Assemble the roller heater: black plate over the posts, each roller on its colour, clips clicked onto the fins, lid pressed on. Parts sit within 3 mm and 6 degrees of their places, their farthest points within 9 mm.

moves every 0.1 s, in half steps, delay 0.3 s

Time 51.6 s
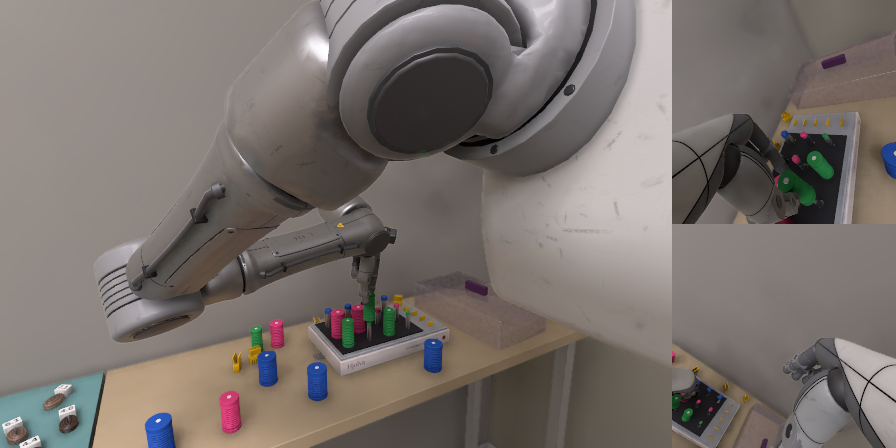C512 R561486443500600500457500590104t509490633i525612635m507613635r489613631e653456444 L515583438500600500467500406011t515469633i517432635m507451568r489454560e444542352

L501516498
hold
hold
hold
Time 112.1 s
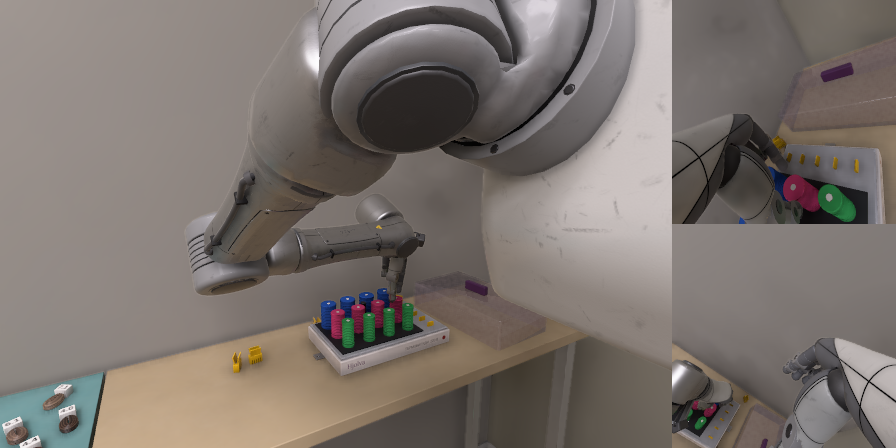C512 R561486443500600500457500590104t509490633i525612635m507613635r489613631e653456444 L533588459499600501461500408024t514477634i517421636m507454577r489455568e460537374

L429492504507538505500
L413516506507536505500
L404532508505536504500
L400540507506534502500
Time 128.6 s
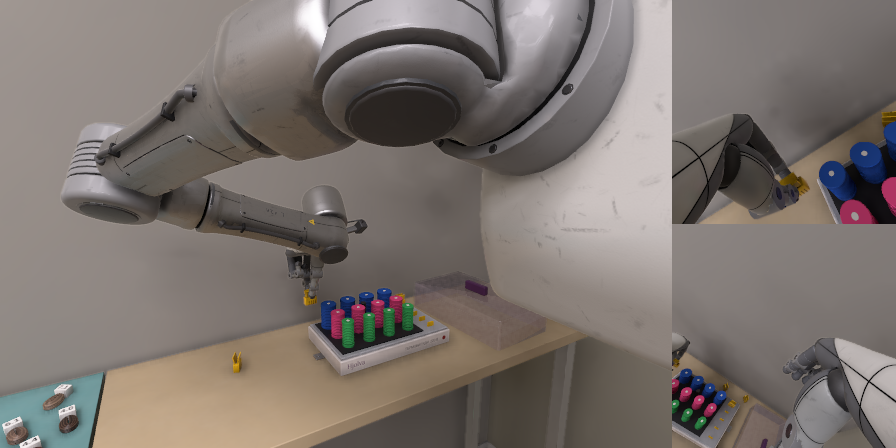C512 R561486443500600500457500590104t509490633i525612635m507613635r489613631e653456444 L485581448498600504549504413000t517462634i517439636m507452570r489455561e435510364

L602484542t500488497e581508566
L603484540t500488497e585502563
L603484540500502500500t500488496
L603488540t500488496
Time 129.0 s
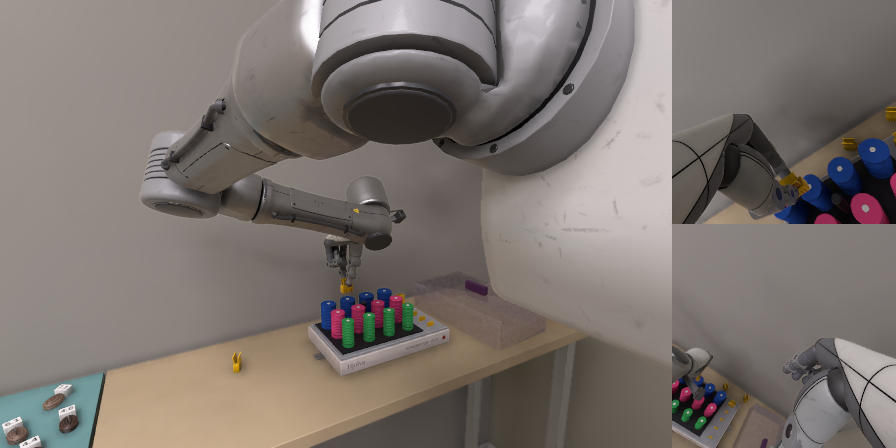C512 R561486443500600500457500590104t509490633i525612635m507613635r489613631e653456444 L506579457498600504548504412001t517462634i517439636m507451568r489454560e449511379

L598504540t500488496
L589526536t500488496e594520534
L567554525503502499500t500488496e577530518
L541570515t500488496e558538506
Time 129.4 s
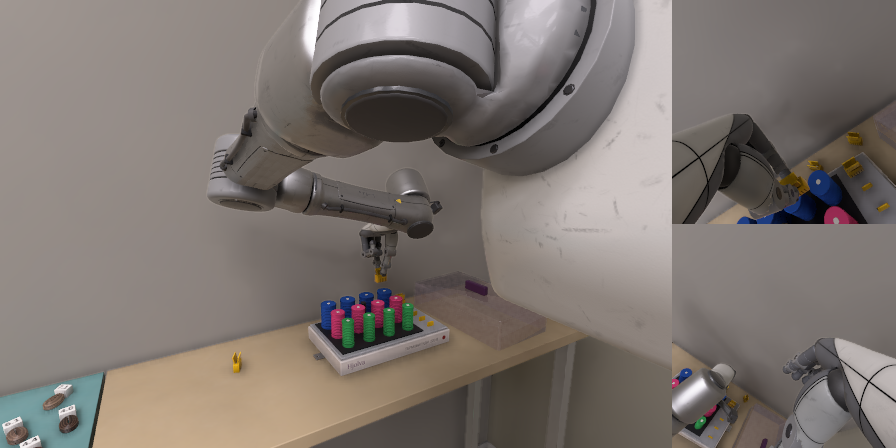C512 R562486443500600500457500590104t509490633i525612635m507613635r489613631e653456444 L527576466498600503547504412001t516462634i517439636m507451568r489454560e467512391

L517564505t500488496
L503544499t500488496
L497520497t500488496
Lt500488496
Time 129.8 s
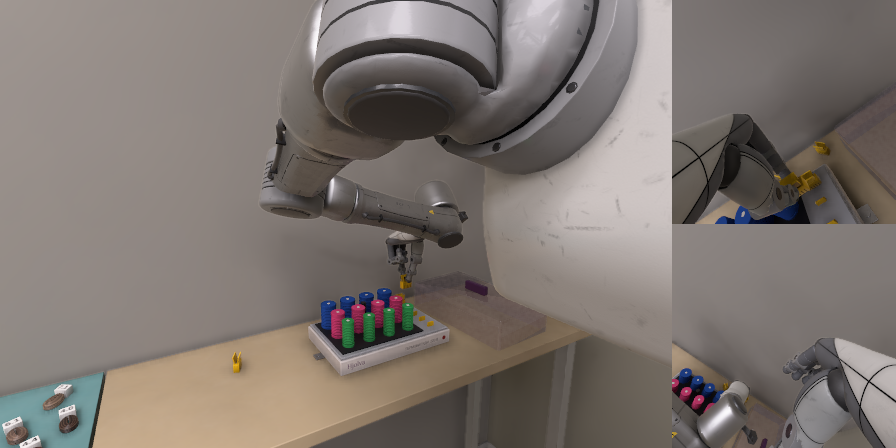C512 R562486443500600500457500590104t509490633i525612635m507613635r489613631e653456444 L542586472497600503547504412001t517462634i517439636m507451568r489454560e484517396

Lt500488496
Lt500488497
Lt500488497
Lt500488496
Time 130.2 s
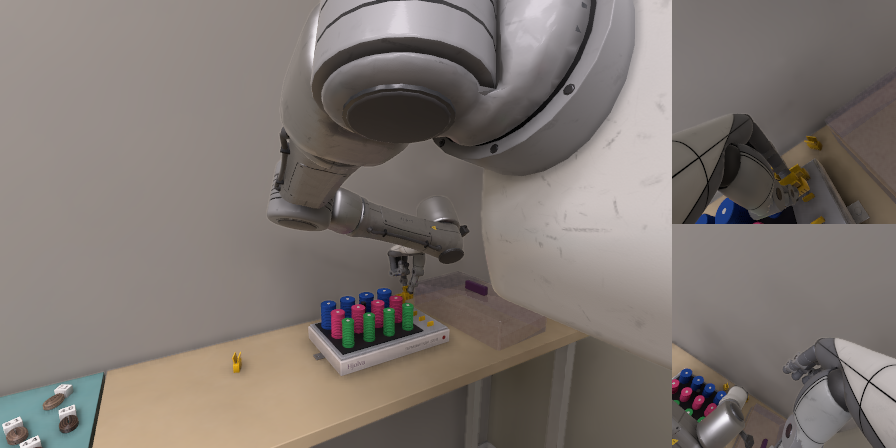C512 R561486443500600500457500590104t509490633i525612635m507613635r489613631e653456444 L543592473498600504546504411001t517462634i517439636m507451568r489454560e486521395

L497498497t500488496
L495498496t500488496
Lt500488496
Lt500488496
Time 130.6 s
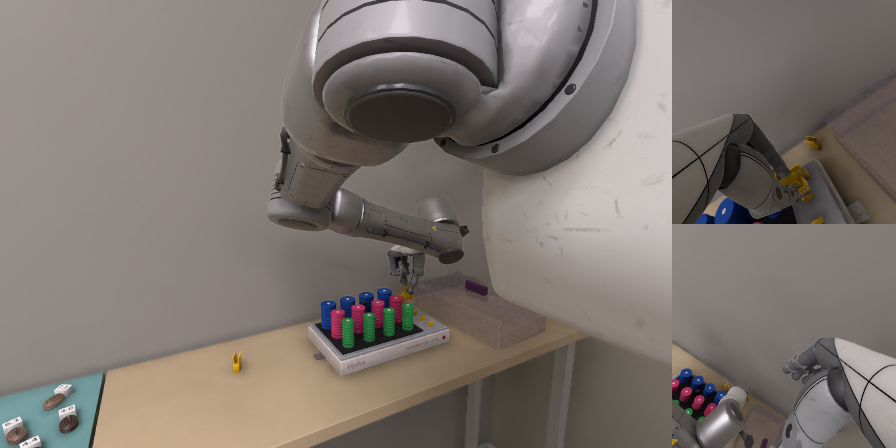C512 R562486443500600500457500590104t509490633i525612635m507613635r489613631e653456444 L543592473498600504546504411001t516462635i517439636m507451568r489454560e486521395

Lt499488496
Lt499488496
L499504497t499488496
L498514499499502502500t499488496
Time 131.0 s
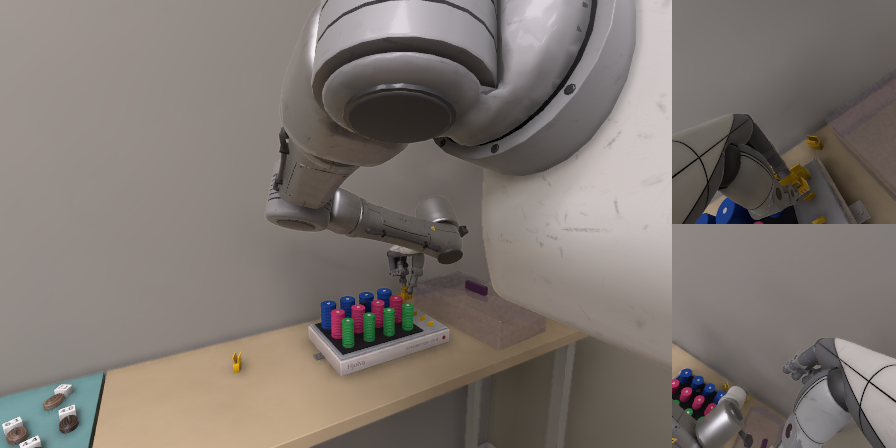C512 R561486443500600500457500590104t509490633i525612635m507613635r489613631e653456444 L542592473498600504546504412001t516462634i517439636m507451568r489454560e485521395

L498522499498502504500t499488496
L501528498t499488496
L499526497t499488496
L499522497t499488496
L499512497t499488496
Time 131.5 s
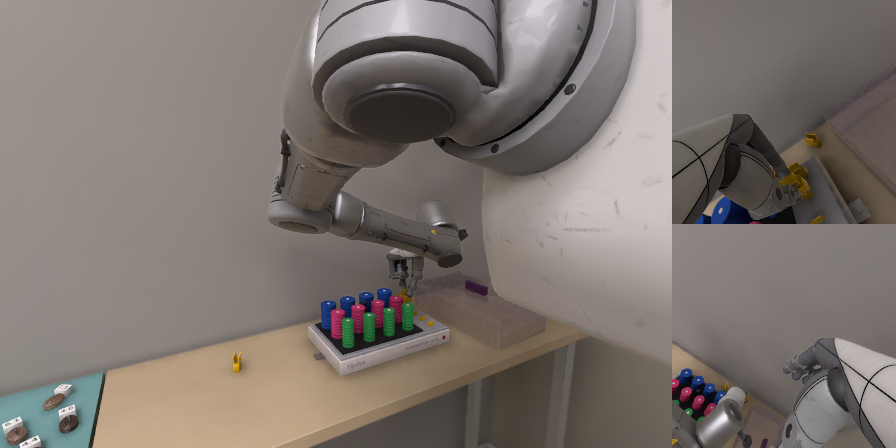C512 R561486443500600500457500590104t509490633i525612635m507613635r489613631e653456444 L542594473497600503546504411001t516462634i517439636m507451568r489454560e486522395

Lt499488497i502513496
L499500497t499488497
Lt499488496
Lt499488496
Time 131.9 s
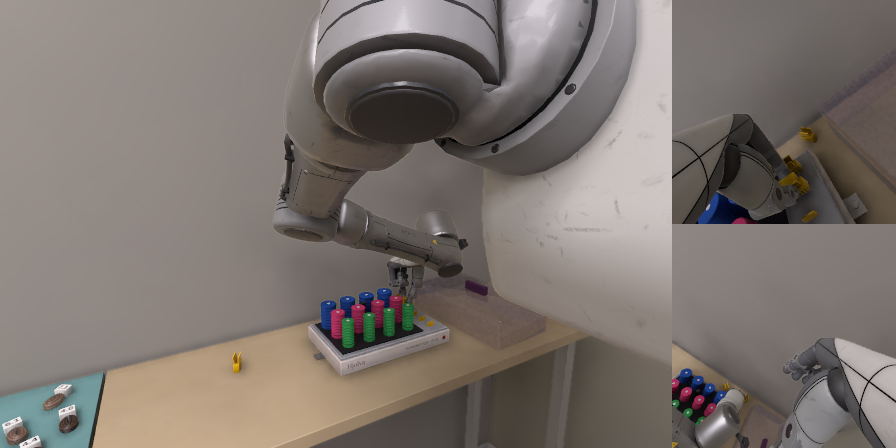C512 R561486443500600500457500590104t509490633i525612635m507613635r489613631e653456444 L542599473496600503545504411001t517462634i517439636m507451568r489454560e488525394

L499504497t501480492i504520491m500500501r500500501
L499516497t502470487i506530485
L500530496t502468485i506532483e514512497
L499540497t502468486
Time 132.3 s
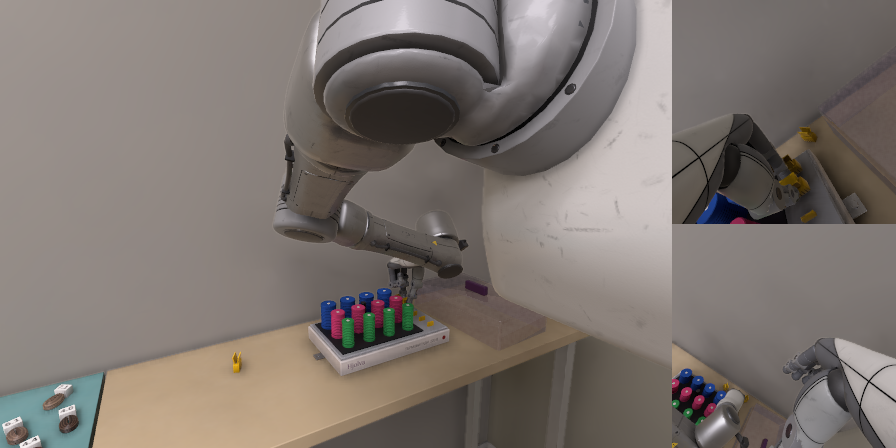C512 R561486443500600500457500590104t509490633i525612635m507613635r489613631e653456444 L542600473496600503545505411001t516462634i517439636m507451568r489454560e488526394

L497544497t504469486m500500499
L497542497t503469486r500500499
L497534497t503469486
L497520497t503469486
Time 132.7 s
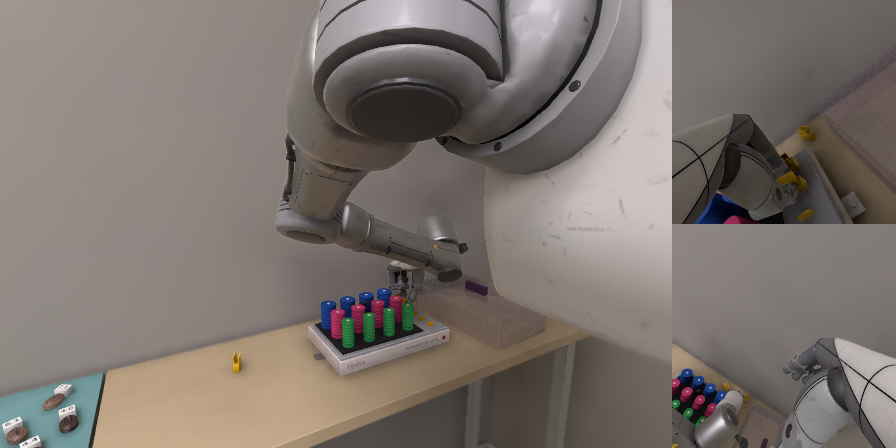C512 R561485442500600500457500590104t509490633i525612635m507613635r489613631e653456444 L542601473496600504545506411000t517461634i518441635m507451569r489454561e489526394

L497508497t503469486
L498500495t504469486
L498496495t504469486
L498496495t504469486
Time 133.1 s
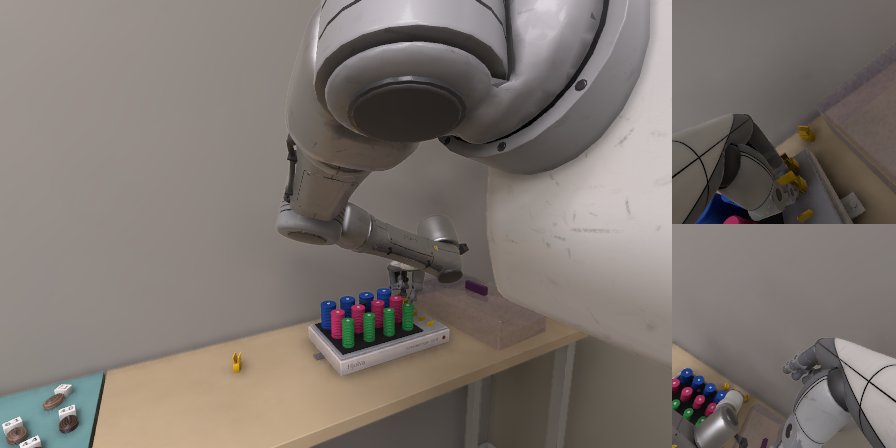C512 R561486442500600500457500590104t509490633i525612635m507613635r489613631e653457444 L542601473496600505545506411000t517461634i518441635m507451568r489454560e489527394

Lt504468486
Lt504468486
Lt504469486
L500496496t504469486
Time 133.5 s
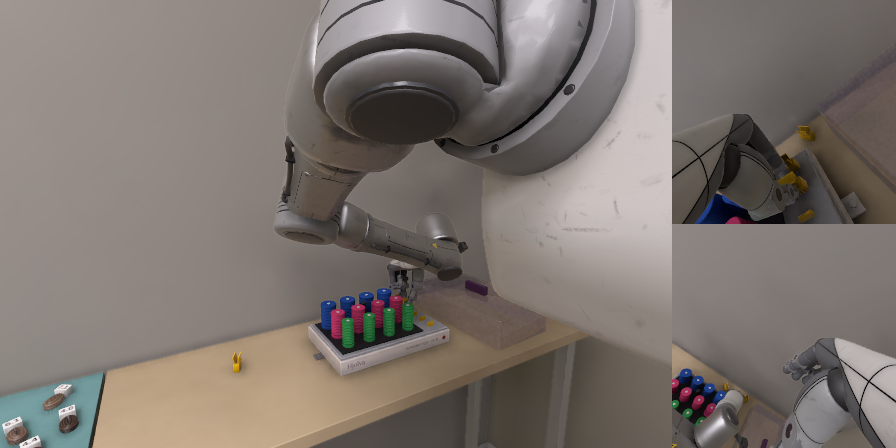C512 R561486443500600500457500590104t509490633i525612635m507613635r489613631e653456444 L542601473496600503545505411000t517461634i518441635m507451568r489454560e489526394

L499494497t503469486
Lt503469486
Lt504469486
Lt504468486
Lt504469486
Lt504469486
Lt502483494i503516493
L498498495t500499500i500500501
Lt500501500i500499500
hold
Lt500501500i500500499
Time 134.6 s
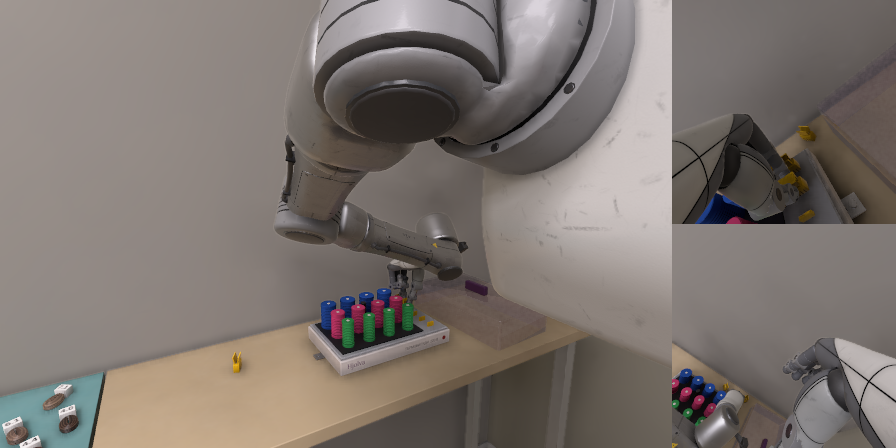C512 R561486443500600500457500590104t509490633i525612635m507613635r489613631e653456444 L542601473496600503545505411000t517462634i518441635m507451568r489454560e489526394

hold
L499496497t499504499i499495499m500500501r500500501
L499492497i499493500m500500502r500502505
L497476497t500503500i499492500m500501507r500503507e497484507
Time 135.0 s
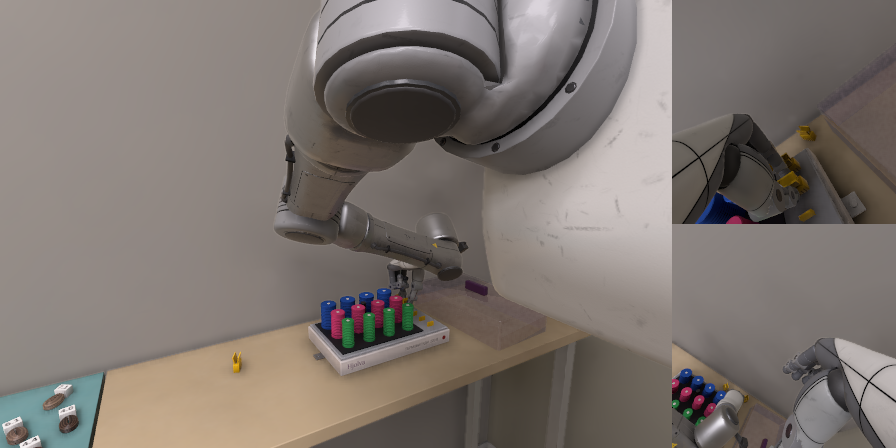C512 R562486443500600500457500590104t509490633i525612635m507613635r489613631e653456444 L542601473496600503545505411002t516464634i517439636m507451568r489454560e488526394

L494454498t500500501i499492501m500501505r500503507e489472511
L482434491500494500500i499493500m500501508r500501506e475464509
L463420480500488500500i499499500r500500504e457462504
L437426470500480500500i500502500m499500505e442468494
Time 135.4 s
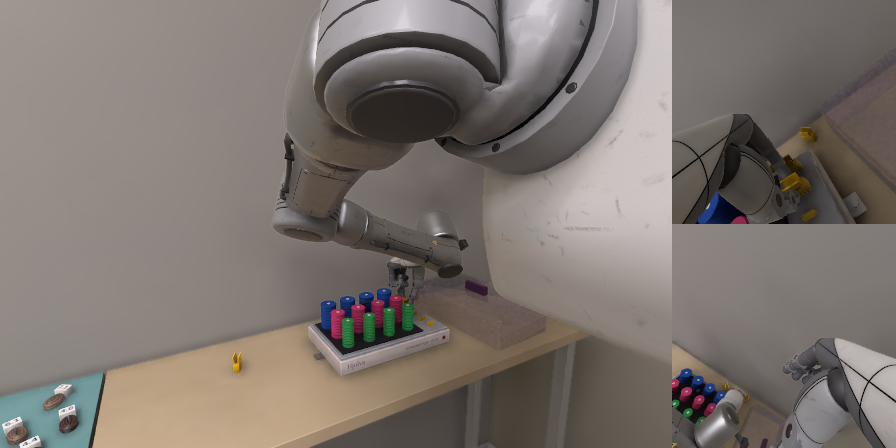C512 R562486443500600500457500590104t509490633i525612635m507613635r489613631e653456444 L542598473496600503546505411008t516467634i517433635m507452572r489456566e488525394

L413452458500472500500r500500502e432484481
L397482449500466500500r500500501e430502469
L392498447498464499500m500500501e433510464
L391504449498462499500i500501500e436512461
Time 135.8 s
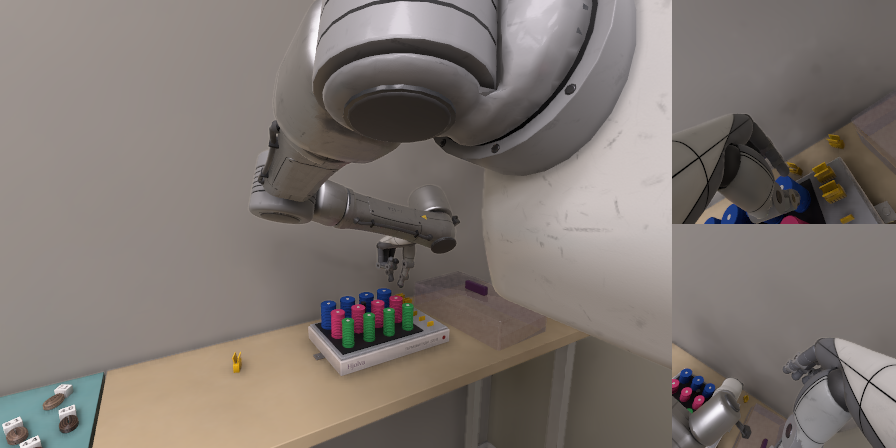C512 R561486443500600500457500590104t509490633i525612635m507613635r489613631e653456444 L533584469496600504554505416008t516466635i516431635m507453579r489457570e479518394

L394508448498464499500e439512458
L392508447499464502500e440510456
L392506447499464502500e442510452
L392506447500464500500e444510451
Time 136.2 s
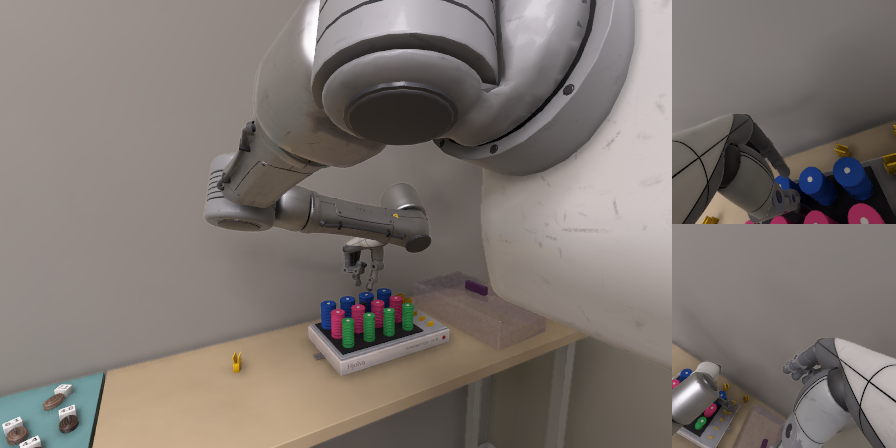C512 R561486443500600500457500590104t509490633i525612635m507613635r489613631e653456444 L512584459496600503573505432007t516466635i517432635m507453580r489457571e464519387

L392506447500462500500e445506449
L390508446500462500500e448504448
L393506450500464500500e452504448
L392506447497464501500e455502447
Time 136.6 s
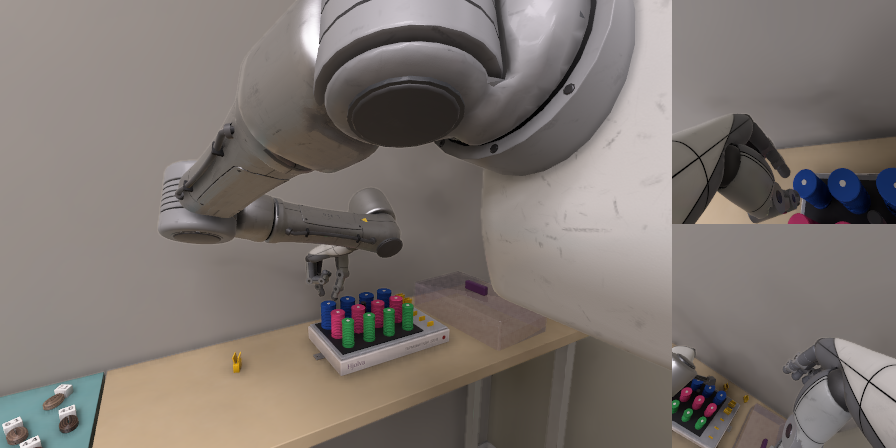C512 R561486443500600500457500590104t509490633i525612635m507613635r489613631e653456444 L490585449496600502588505452007t516466635i517432635m507453580r489457571e451521377

L394506448499464502500e458500448
L396510449500466500500e461500447
L396518449500466500500e465504447
L408534456500468500500e477512456
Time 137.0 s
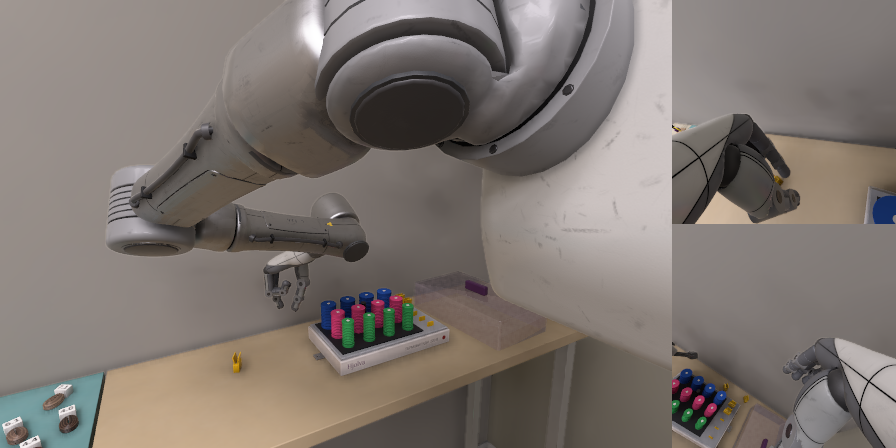C512 R561486443500600500457500590104t509490633i525612635m507613635r489613631e653456444 L468587438496600501597504476007t516466635i517432635m507453580r489457571e441522366

L427558466499476502500e492522471
L455566477499484502500e504528484
L479552489
L495530496
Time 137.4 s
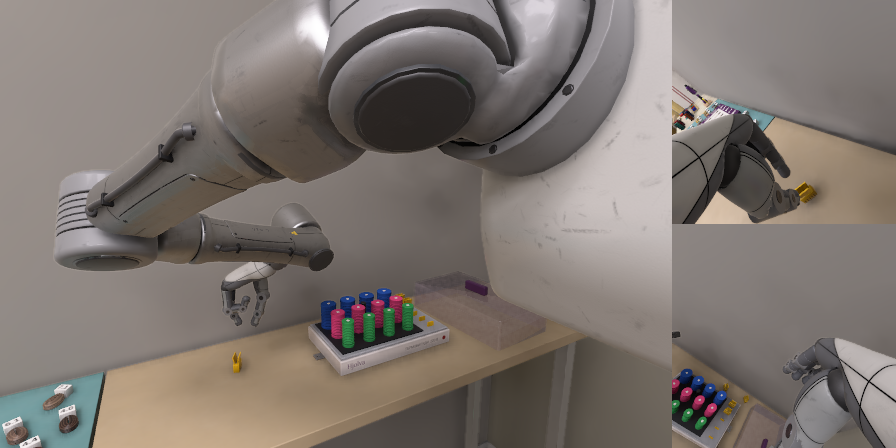C512 R561486443500600500457500590104t509490633i525612635m507613635r489613631e653456444 L448592429496600500600504499007t516466635i517432635m507453580r489457571e433522354

L501512498502500501500
hold
hold
hold
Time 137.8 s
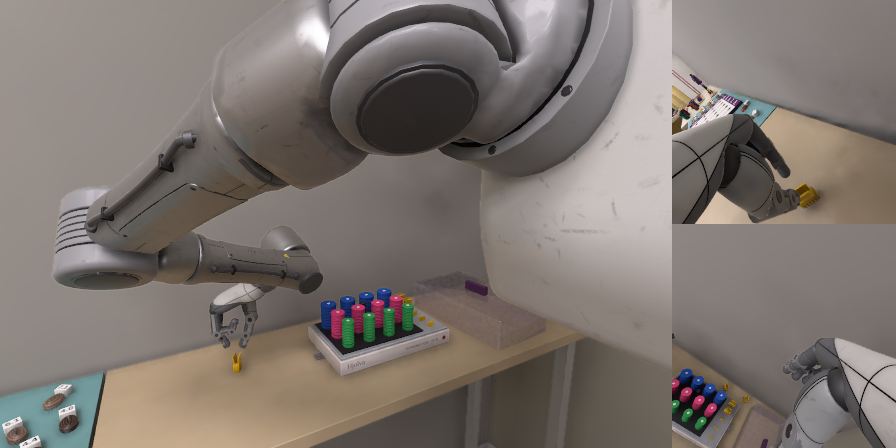C512 R561486443500600500457500590104t509490633i525612635m507613635r489613631e653456444 L444602427496600499600504504007t516466635i517432635m507453580r489457571e434527352

hold
hold
L503498499
hold
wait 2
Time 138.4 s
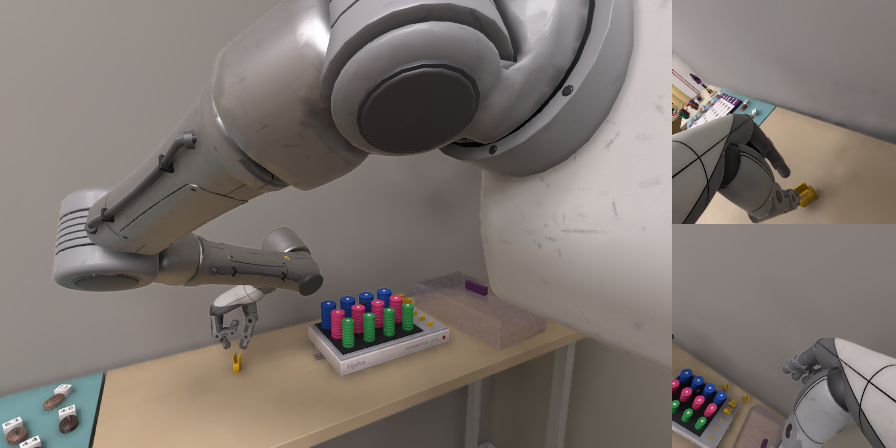C512 R561486443500600500457500590104t509490633i525612635m507613635r489613631e653456444 L444602427496600500600504504007t516466635i517432635m507453580r489457571e434527352

L501504498t499503500i499497500
L501512498
L501524498
L501530498i500499500
L501526498
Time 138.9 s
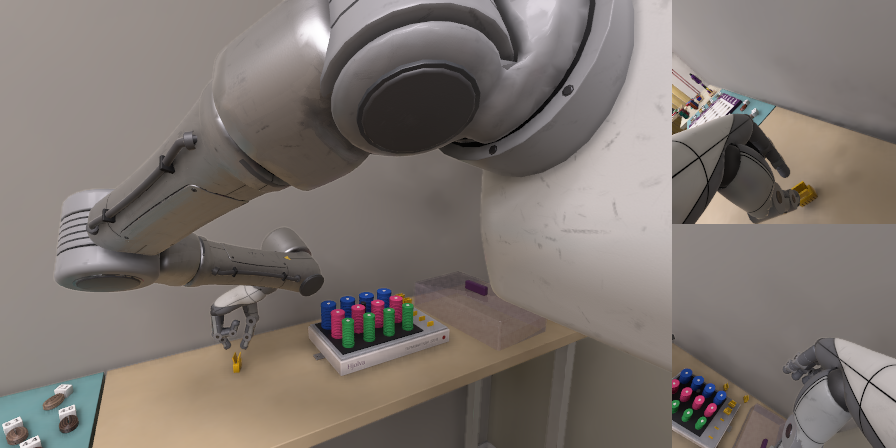C512 R561486443500600500457500590104t509490633i525612635m507613635r489613631e653456444 L444603427496600500600504504009t516467635i516431635m507453580r489457571e434528352

L501516498
L501508498
hold
L501498498
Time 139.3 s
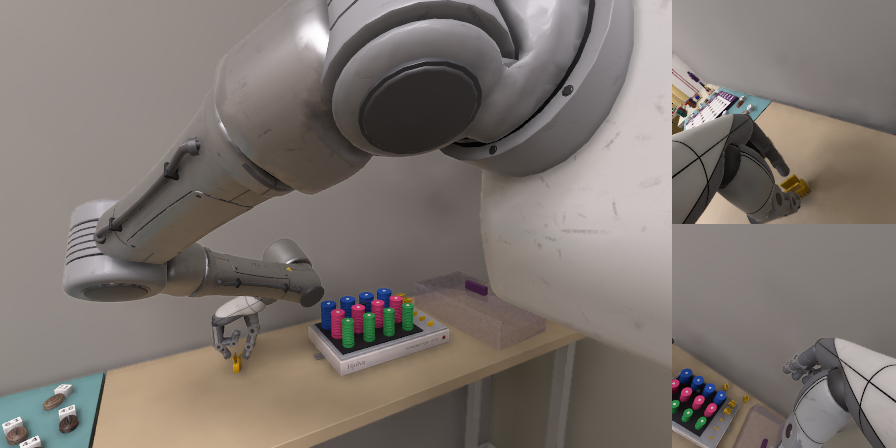C512 R561486443500600500457500590104t509490633i525612635m507613635r489613631e653456444 L444608427496600500600504504011t515469635i516430635m507453580r489457571e436531352

hold
Lt501497500i500501500
L501500498t501494500i500504500
Lt501494500i500504500
Lt501495500i500505500
Lt501495500i501505500
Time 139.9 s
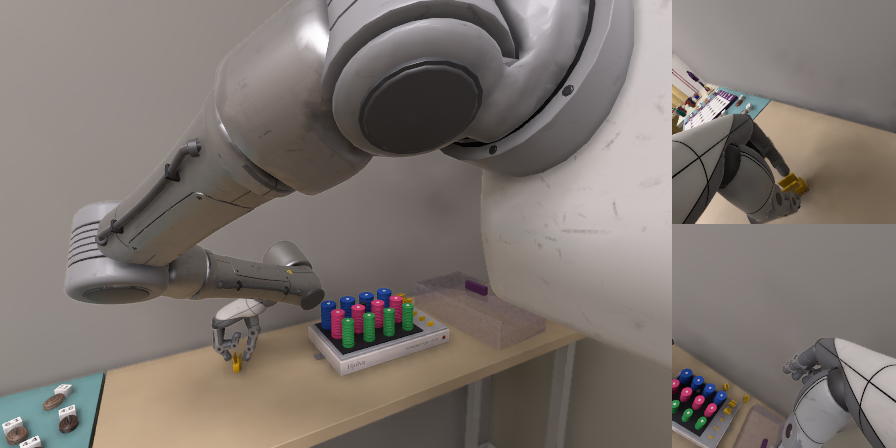C512 R561486443500600500457500590104t509490633i525612635m507613635r489613631e653456444 L444609427496600500600504504011t515469635i517430635m507453580r489457571e436531352

Lt501495500i501505500
Lt500499500i500501500
L499488497500502500500t500495498i500505498m500500499r500500499
L501474498500504500500t501491496i501509496m500500496r500500497e492482503
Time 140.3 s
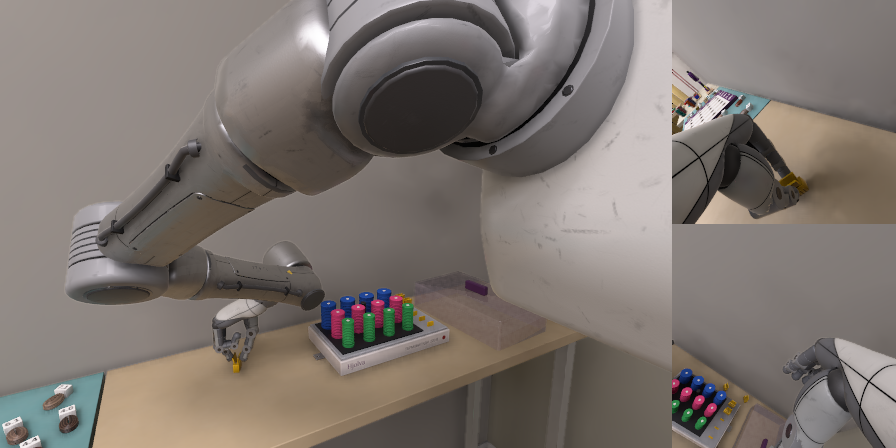C512 R561486443500600500457500590104t509490633i525612635m507613635r489613631e653456444 L444609427496600500600504504002t516462635i517435636m507453580r489457571e436531352

L506446500500510500500t501488496i502511496e484468502
L516424504500518500500t501489496r500500497e480458502
L540416512500526500500t501489497m500500497r500500497e485458511
L566420523500532500500t501489497m500500497r500500497e498464525
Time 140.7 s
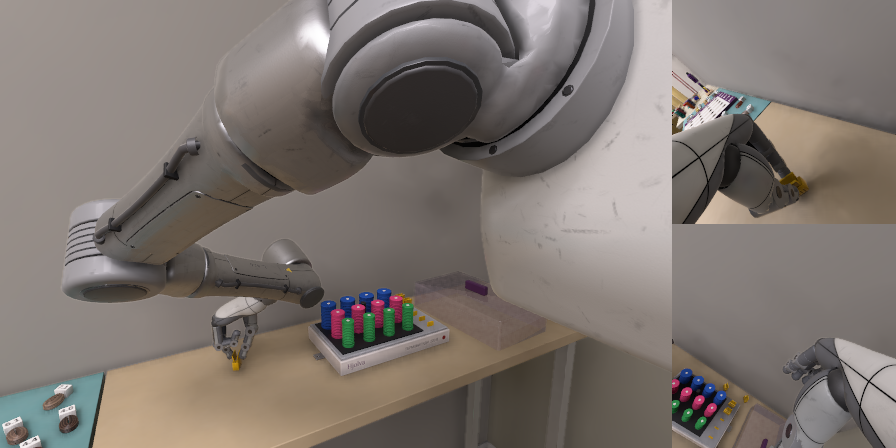C512 R561486443500600500457500590104t509490633i525612635m507613635r489613631e653456444 L444607427496600500600504503000t517461634i517437635m507453579r489457570e436530352

L591440531498532499500t501489497m500500497r500500497e517480544
L603460538498530499500t501489497m500500497r500499497e532494554
L610476538500526500500t501490497m500500497r500499497e542502560
L612480539500526500500t501490497m500500497r500499497e548502563
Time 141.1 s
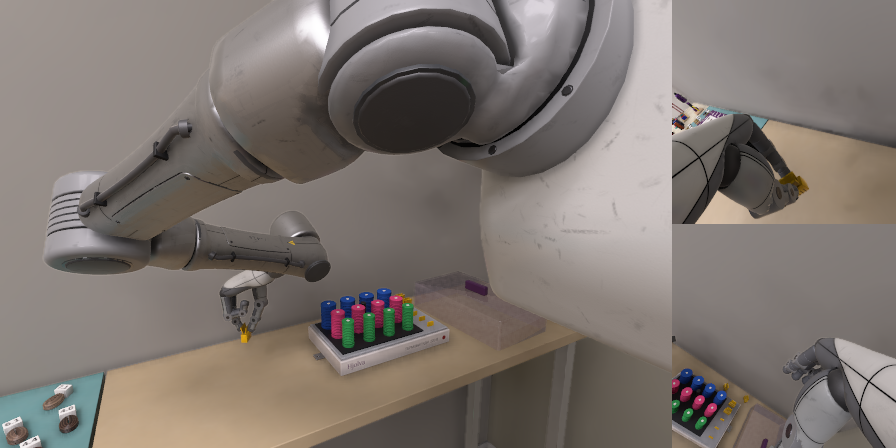C512 R561486443500600500457500590104t509490633i525612635m507613635r489613631e653456444 L452592430495600501599505486000t517460634i517437635m507452575r489457566e432522353

L610480538500526500500t501490497m500500497e552502562
L610480538500526500500t501490497m500500497r500499498e555500561
L610480538501526498500t501490497m500499497e557496560
L610482538501528498500t501490497r500498499e561498557
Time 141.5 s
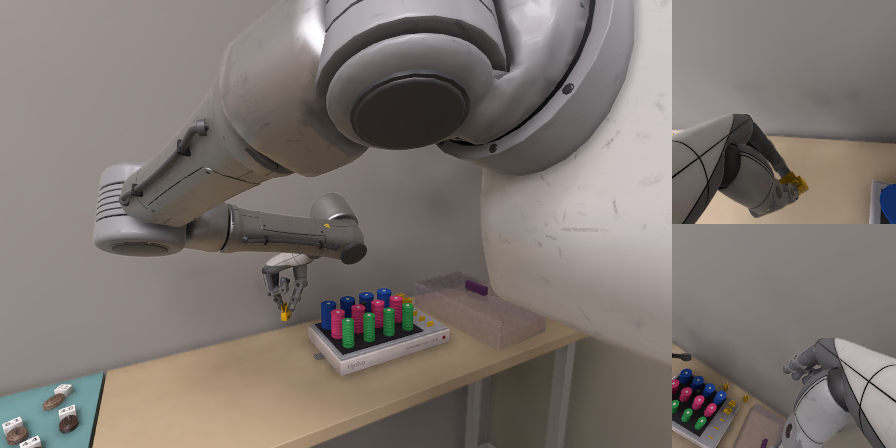C512 R561486443500600500457500590104t509490633i525612635m507613635r489613631e653456444 L473586438495600501594505467000t517460634i517437635m507452571r489456562e440521365

L607480539501528498500t501490497e562494555
L607480539501526498500t501490497e566490555
L610480538501526498500t501490497e569488552
L610480538500526500500t501490497e573488549
